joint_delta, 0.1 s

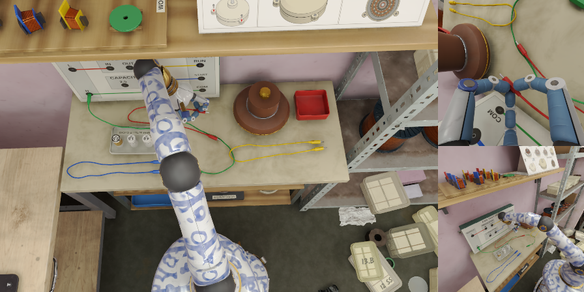R joints -10 42 2 61 150 -92 120, 590 -19 87, -14 -52 -84, 21 82 -53, 10, tips 0 -11 130, 13 6 131, -12 6 131. Torso joints 477. Base. Camera 55 -16 1129, 36 -4 -93, -13 -99 -1

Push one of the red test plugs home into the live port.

R460530507394502411501490t500502499i492497495m508497495
